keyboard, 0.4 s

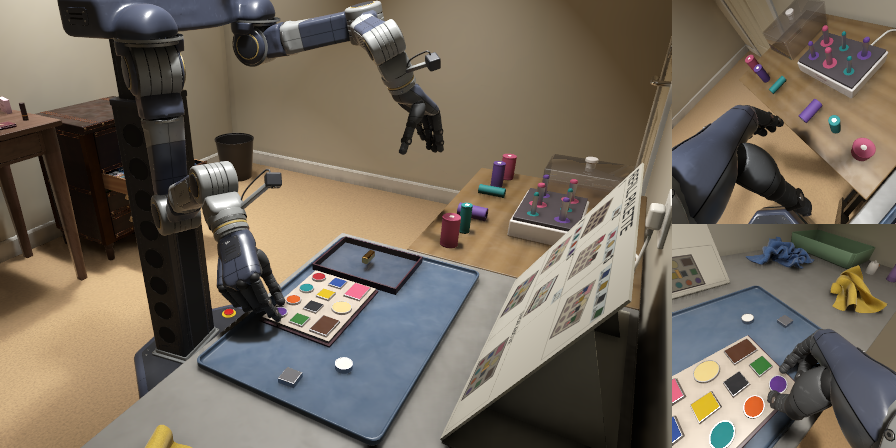R -94 499 704, 49 87 -3, -2 -2 -100, 15, tips 16 25 125, 15 67 126, 7 43 70, -10 41 62, -21 40 56. L 186 347 1075, -1 97 -23, -75 -16 -64, 96, tips 15 12 123, 21 -106 124, 4 -106 125, -13 -107 122, -28 -104 102. Base. Camera 529, 0 44 90, 100 -1 0

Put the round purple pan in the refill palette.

R> d3 r4 w3 e1 z4 thumb 0 -1 0
